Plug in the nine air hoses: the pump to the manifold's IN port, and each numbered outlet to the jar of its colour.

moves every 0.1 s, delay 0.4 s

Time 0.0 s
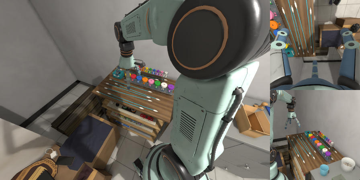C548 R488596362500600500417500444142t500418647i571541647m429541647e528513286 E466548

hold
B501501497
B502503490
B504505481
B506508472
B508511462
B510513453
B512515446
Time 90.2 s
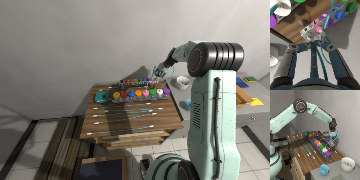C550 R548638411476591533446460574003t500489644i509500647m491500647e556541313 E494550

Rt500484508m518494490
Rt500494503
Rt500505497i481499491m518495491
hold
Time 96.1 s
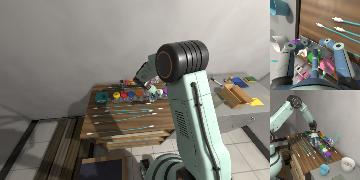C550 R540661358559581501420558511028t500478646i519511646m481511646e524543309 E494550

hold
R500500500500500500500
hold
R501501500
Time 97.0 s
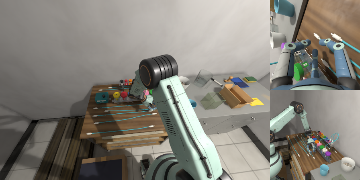C550 R543674353572570503430572497023t500480646i517510645m484510646e518553314 E494550

R509517500m492505504
R504512499
R502507500
R501504500
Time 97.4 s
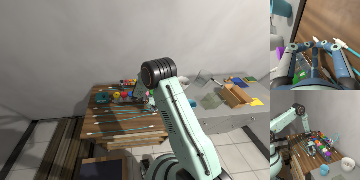C550 R550682352572569503431572497011t500485644i511507644m489506644e520560319 E494550

Ri502503502
Ri502504502m499504502
Ri502505503m498505502
Rt500506500i488496499m510497500
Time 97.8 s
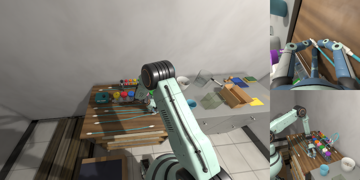C550 R551686352572569503431572497019t500481647i515506645m484506645e521562320 E494550

Ri479490488m524489484
Ri481491489m523490484
Ri486496491m518495487
Rt500503499i486499493m517499490
Rt500505498
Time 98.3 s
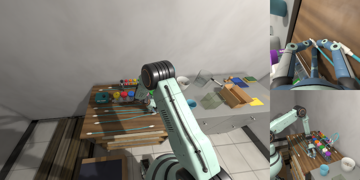C550 R551686352572569503431572497007t500485647i509503645m490503645e521562320 E494550

Rt500507497
hold
hold
hold
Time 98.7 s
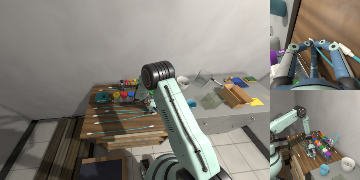C550 R551686352572569503431572497006t500486647i509501643m491501643e521562320 E494550

R498494499
R497485498500499501500
R495476496499499503500
R492468493498499505500
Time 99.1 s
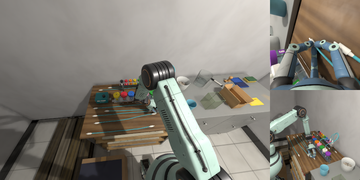C550 R551686352572569503431572497006t500487647i509502643m491502643e521562320 E494550

R490458487497498508500
R488450482496497511500
R486445479495496514500
R486441477495496516500
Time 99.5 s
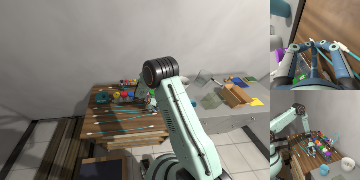C550 R548674349568573503427568494005t500488646i509502643m490502643e522552315 E494550

R486438476495496517500
R485438476495496517500
R485438477495496517500
R486437478495496518500
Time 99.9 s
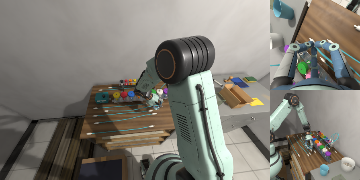C550 R542649340550586502415550485005t500488646i509502643m490502643e531528295 E494550

R488437480495496519500
R489436482495496519500
R490436484495496519500
R491436486496496520500
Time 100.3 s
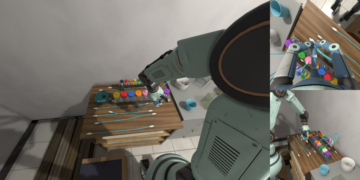C550 R535622330525597500406525477005t500488646i509502643m490502643e543512268 E494550

R492439487496497519500
R493446487497497518500
R492460488497498515500
R492477488498498511500
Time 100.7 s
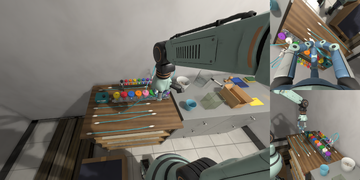C550 R530597324500600496404499471005t500488646i509502643m490502643e551508246 E494550

R493496490499499507500
R495511492499500505500
R498524497499501503500
R501531501499502502500
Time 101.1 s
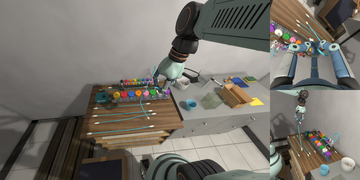C550 R526580318479597492408477468005t500488646i509502643m490502643e552508237 E494550

R504534506499502502500
R508535511500502502500
R513534517501503502500
R517532523501504502500
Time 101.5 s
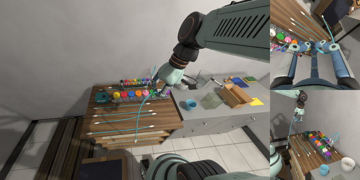C550 R525589316473596491409472469005t500488646i509502643m490502643e552508238 E494550

R522532529500505502500
R525532534500506502500
R528532538501506503500
R529531539501506503500
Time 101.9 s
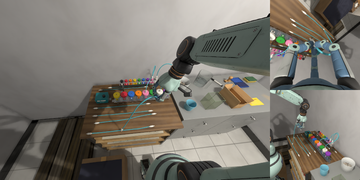C550 R530604323470595492409469473005t500488646i509502643m490502643e550508249 E494550

R530531540500506503500
R530530541501506503500
R530530541501507503500
R530529540501508504500
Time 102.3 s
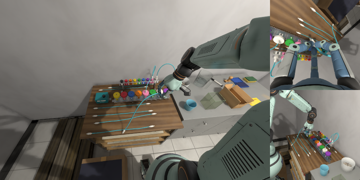C550 R542618339465593495408464481005t500488646i509502643m490502643e553512270 E494550

R530529541501509505500
R531529541501510506500
R532529540500514508500
R531526538500518510500
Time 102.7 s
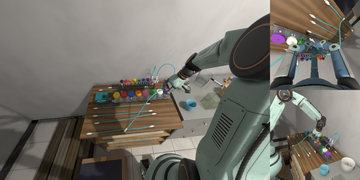C550 R557633360458591499410458492005t500488646i509502643m490502643e561523291 E494550

R527525534501520511500
R521522528501519510500
R512517519501514507500
R503511511501508504500
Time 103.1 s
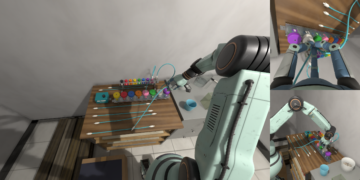C550 R569644375449586507415448509005t500488646i509502643m490502643e573538306 E494550

R499506505
hold
hold
hold
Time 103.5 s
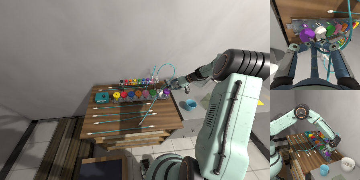C550 R574652384442579519425439526005t500488646i509502643m490502643e580547311 E494550

hold
hold
hold
R499501501
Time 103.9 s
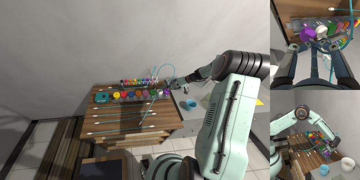C550 R574652384442579520425439526005t500488646i509502643m490502643e580547312 E494550

R498503502499500500500
R498504502498500500500
R499504502
R499503502
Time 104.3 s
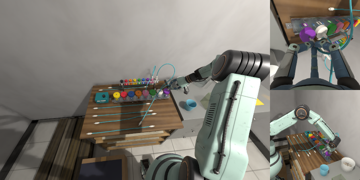C550 R574653385442579520425439526005t500488646i509502643m490502643e580548312 E494550

R498503502
R498503502
hold
R499502501
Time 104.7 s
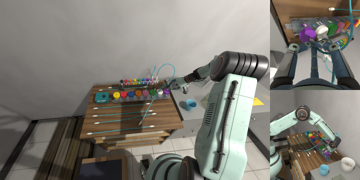C550 R573654386442579518425439527005t500488646i509502643m490502643e580549313 E494550

R499502501
R500503501
R500503500
R500503500
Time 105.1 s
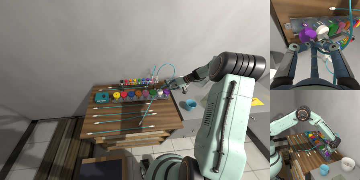C550 R572655386442579518425439527005t500488646i509502643m490502643e580550314 E494550

R500504500
hold
hold
hold
